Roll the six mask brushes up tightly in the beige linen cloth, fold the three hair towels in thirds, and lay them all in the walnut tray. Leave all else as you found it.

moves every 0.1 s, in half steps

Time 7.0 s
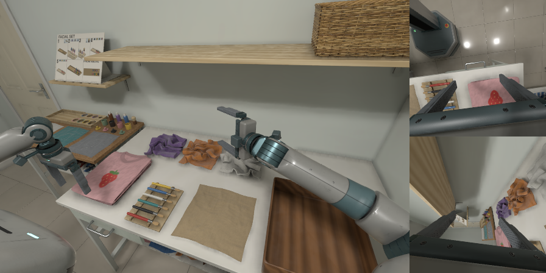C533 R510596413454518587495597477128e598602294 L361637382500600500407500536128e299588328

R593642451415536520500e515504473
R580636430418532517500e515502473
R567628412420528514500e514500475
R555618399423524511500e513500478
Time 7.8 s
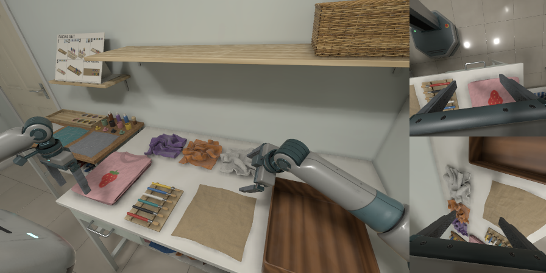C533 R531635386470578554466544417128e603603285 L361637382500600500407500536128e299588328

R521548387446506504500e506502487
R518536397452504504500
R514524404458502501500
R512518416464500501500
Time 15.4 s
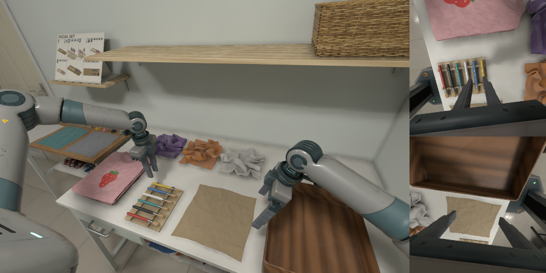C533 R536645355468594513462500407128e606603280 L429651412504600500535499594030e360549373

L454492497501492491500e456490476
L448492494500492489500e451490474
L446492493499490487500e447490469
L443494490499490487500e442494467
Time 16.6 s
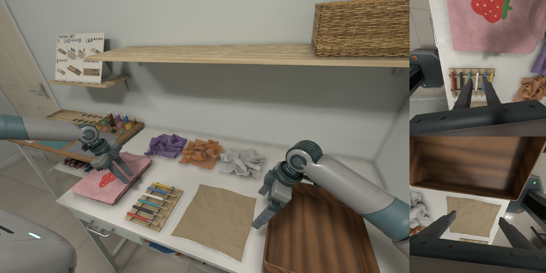C533 R535644355468594513462500407128e606603280 L404651404534594504514491599030e326549351

L472508466499484470500e426540443
L477508468501484470500e428548442
L481508473499482470500e434554446
L485506478500482472500e437560447
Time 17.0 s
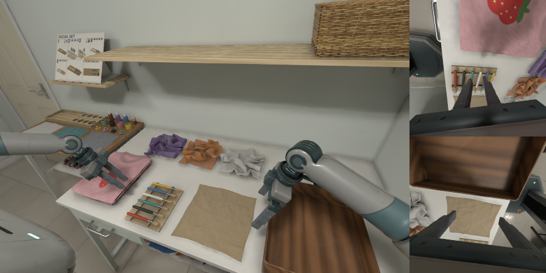C533 R535644355468594513462500407128e606603280 L400652399549587508503490599030e314556340

L486504486499480475500e443564451
L487502494500480477500
L486502503500480478500e457572461
L487502511498480479500e460576464
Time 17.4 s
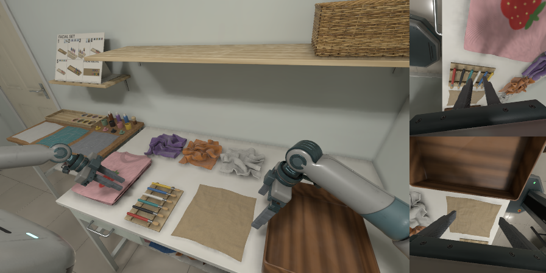C533 R535645355468594513462500407128e606603280 L398653399559579514490490599030e304567332

L489502517497480482500e468580472
L491502521496480484500e475582480
L496504523496480484500e482584486
L503506525494482485500e486588492
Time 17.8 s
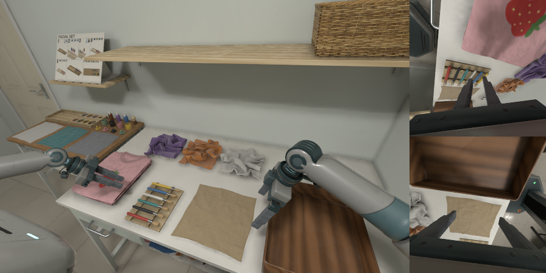C533 R535644355468594513462500407128e606603280 L396654403565573519478494597030e299580328

L511508524494484485500e491592499
L520508524494486485500
L532506526494486485500e505594513
L541506527492488486500e512592521
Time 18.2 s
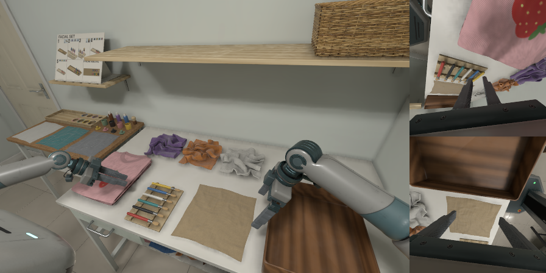C533 R535644355468594513462500407128e606603280 L400656407569568522469500595030e299594328

L551502527493492488500e524592534
L560502528493494488500e531586542
L568500527494496490500e534578545
L573500523495500491500e541570551
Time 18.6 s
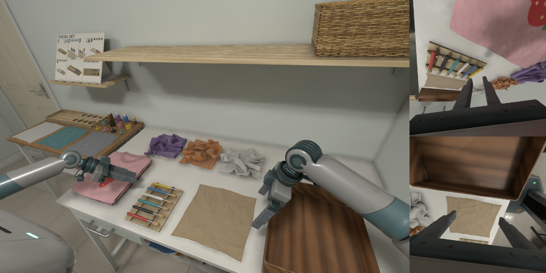C533 R535644355468594513462500407128e606603280 L409656412573564522466507594030e303608333

L578498519495504493500e548564557
L580500514497506497500e551552560
L580504508496510501500e554542563
L579508499496514506500e558532566
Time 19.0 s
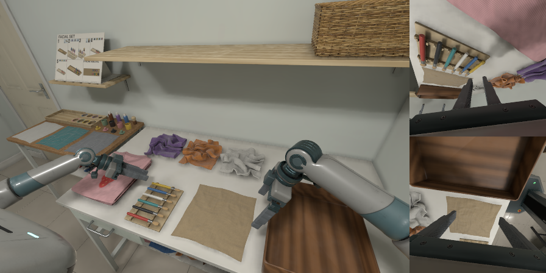C533 R535645355468594513462500407128e606603280 L423657415575564517470510595030e310616342

L574512493498520511500e560524567
L570516488499524515500e563516568
L564518482501526519500e562506566
L557520480502528521500e564498565
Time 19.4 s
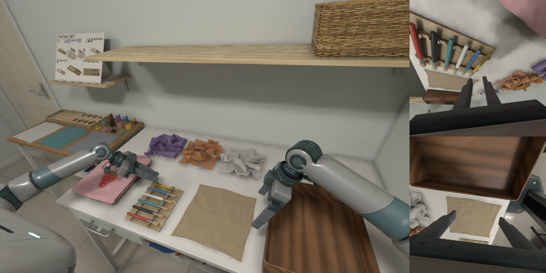C533 R536645355468594513462500407128e606603280 L434660413571570506483508598030e320619353

L548518479503528525500e563490563
L541516480504530526500e565484563
L534514483505528528500e564476561
L528510485505528528500e563472557
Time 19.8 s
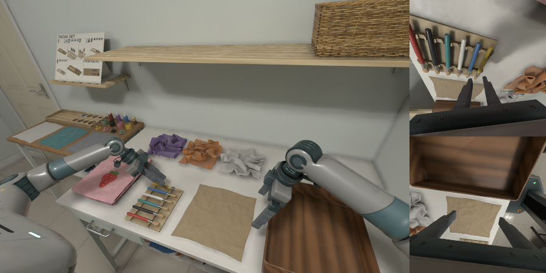C533 R536644355468594513462500407128e606603280 L441663410560580497498505600030e330617363

L523506487505528530500e561468553
L515502490507526529500e560466550
L510498494507526529500e559464546
L506494498509524529500e555456543
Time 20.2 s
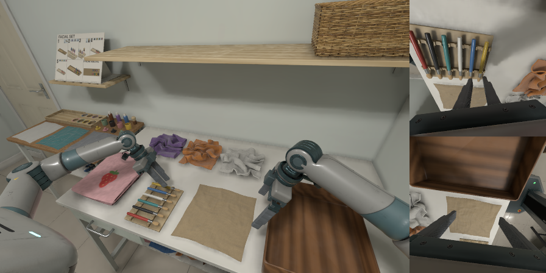C533 R536645355468594513462500407128e606603280 L444664409545589492513503599030e339611371

L503492501509522529500
L499488503509520529500e552456535
L493486505508518527500e548458531
L492484507508516527500e545452528
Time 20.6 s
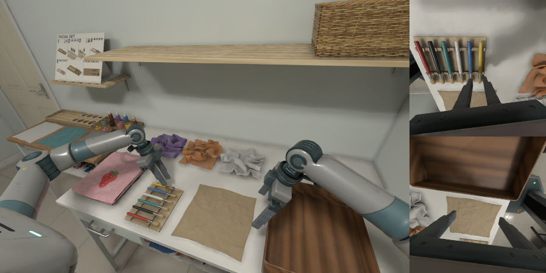C533 R536644355468594513462500407128e606602280 L443662410530595492524501597030e347604376

L490482508508514525500e542452525
L488480509508514525500e541454523
L487478511509512522500e537460518
L487478510508510521500e534462517
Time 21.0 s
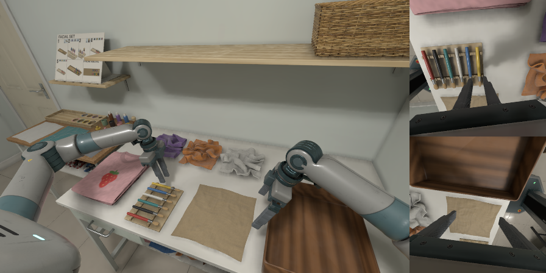C533 R536644355468594513462500407128e606603280 L442660412516599494531500595030e353597380

L487478510507508519500e531468514
L487482510507508517500e528468511
L488482509507506517500
L488482509506506515500
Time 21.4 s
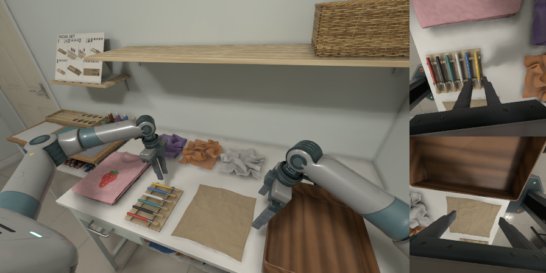C533 R536645355468594513462500407128e606603280 L440657414506600498535500594030e356591382

L490484506504504511500
L491486505504504509500
L493490503e512486504
L496492501502502506500
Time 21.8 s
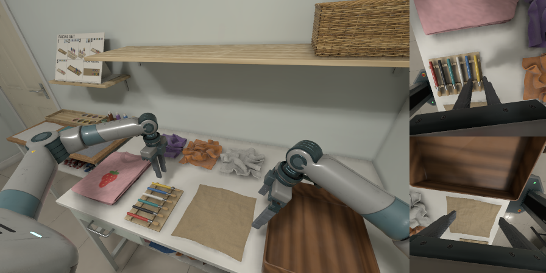C533 R536645355468594513462500407128e606603280 L438655415501600499537500593030e359588382

hold
hold
hold
L499512498
